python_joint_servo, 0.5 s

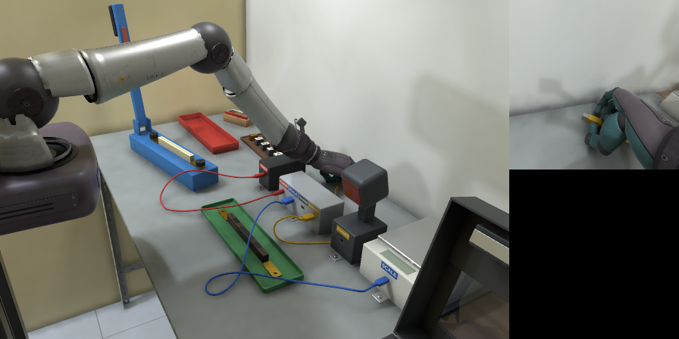R joints -13 84 5 53 75 -33 -32, 809 114 4, 40 7 -91, 73 -63 27, 9, tips 17 30 106, 18 64 108, 6 44 74, -10 40 66, -21 39 60. Torso joints 771. Base. Camera 127 -727 583, 38 80 -46, 90 -43 0
arm.servo_j([-0.219, 1.474, 0.090, 0.923, 1.306, -0.583, -0.558])
arm.gripper.move(0.009)
arm.move_thumb(0.017, 0.030, 0.106)
arm.move_index(0.018, 0.064, 0.108)
arm.move_middle(0.006, 0.044, 0.074)
arm.move_ring(-0.010, 0.040, 0.066)
arm.move_little(-0.021, 0.039, 0.060)
torso.move(0.771)
base.move(0.000, 0.000, 0.000)

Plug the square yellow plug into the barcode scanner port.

arm.servo_j([-0.232, 1.435, 0.064, 1.005, 1.206, -0.553, -0.492])
arm.gripper.move(0.010)
arm.move_thumb(0.017, 0.029, 0.107)
arm.move_index(0.017, 0.064, 0.108)
arm.move_middle(0.006, 0.043, 0.074)
arm.move_little(-0.022, 0.040, 0.059)
